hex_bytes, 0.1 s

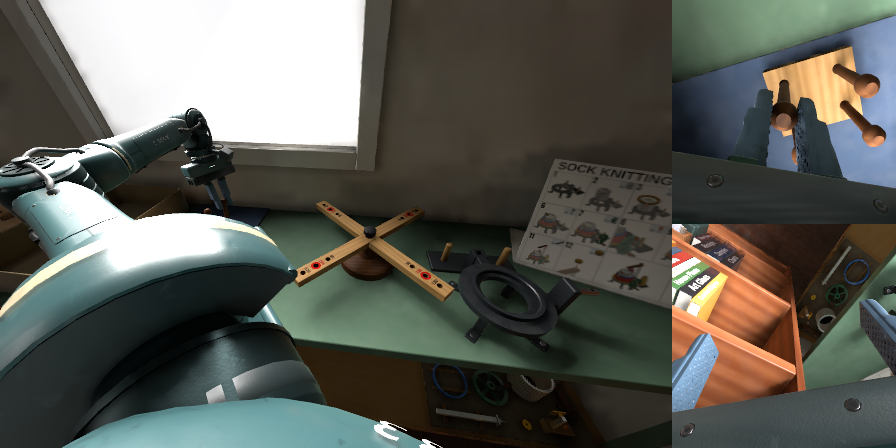R 449 74 -65, 0 100 0, -61 0 79, 110. L -318 325 549, 15 98 -10, -59 1 -81, 19. Base. Head 52 36. Camera 479, 0 59 81, 100 0 0

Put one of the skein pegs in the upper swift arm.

8008008008008008000008A877E7E881280476BFF3800800800800800
